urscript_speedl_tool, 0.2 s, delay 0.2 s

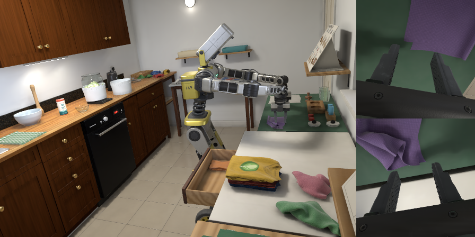R 579 644 1645, -1 100 0, 93 1 -35, 46. L 669 634 1847, 0 100 1, -94 -1 35, 46. Base. Camera 1501, -4 31 95, 99 14 0

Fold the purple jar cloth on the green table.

speedl(in_tool([-0.003, 0.002, 0.020, 0.04, 0.00, 0.00]), a=5) # right
rq_move(149) # right
speedl(in_tool([0.000, 0.001, 0.019, 0.00, 0.00, 0.00]), a=5) # left
rq_move(148) # left
set_base([0.000, 0.000, 0.00])
